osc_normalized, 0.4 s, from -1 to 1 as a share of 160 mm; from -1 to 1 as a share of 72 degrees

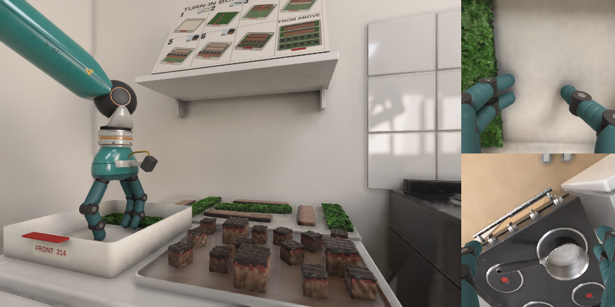R 390 -205 1169, 0 0 -100, 0 100 0, 126, tips 0 -75 146, 12 74 147, -12 74 147. L 303 517 873, 0 -1 -100, -89 -47 1, 52, tips 0 35 146, 12 -34 146, -12 -34 146. Base. Head 46 0. Camera 162 65 1008, 70 72 0, 72 -70 0

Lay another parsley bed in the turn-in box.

[0.000, 0.000, 0.000, 0.000, 0.000, 0.000, -1.00, 0.000, 0.000, 0.000, 0.000, 0.000, 0.000, 0.000, 0.000, 0.000, 0.001, -0.001, 0.168, 0.000, 0.000, 0.000, 0.17, 0.000, 0.000, 0.000, 0.000, 0.000, 0.000, 0.000, 0.000, 0.000, 0.000, 0.000, 0.000, 0.000, 0.000]
